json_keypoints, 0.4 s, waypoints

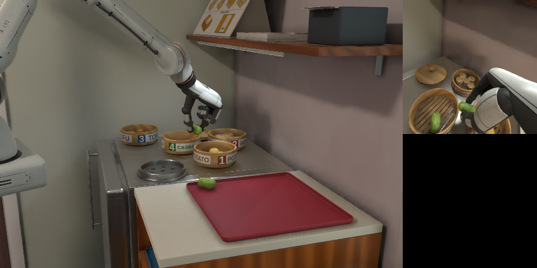R 692 -98 106, 4 30 -95, 99 -16 -1, 9, tips 22 43 176, 22 85 178, 9 63 91, -14 60 81, -31 59 74. Base. Camera -117 -1175 440, 59 77 -26, 79 -61 0
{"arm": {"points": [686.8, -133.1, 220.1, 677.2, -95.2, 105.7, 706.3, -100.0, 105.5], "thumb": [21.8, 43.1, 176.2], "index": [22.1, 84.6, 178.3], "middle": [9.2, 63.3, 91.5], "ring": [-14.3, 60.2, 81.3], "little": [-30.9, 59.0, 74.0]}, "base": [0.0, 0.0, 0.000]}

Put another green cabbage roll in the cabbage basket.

{"arm": {"points": [694.5, -20.4, 203.6, 684.6, 17.5, 89.7, 704.6, 17.0, 89.6], "thumb": [22.1, 48.0, 174.7], "index": [22.5, 79.5, 176.9], "middle": [9.1, 63.2, 91.2], "ring": [-14.4, 60.6, 81.0], "little": [-30.3, 58.9, 73.9]}, "base": [0.0, -0.1, 0.000]}
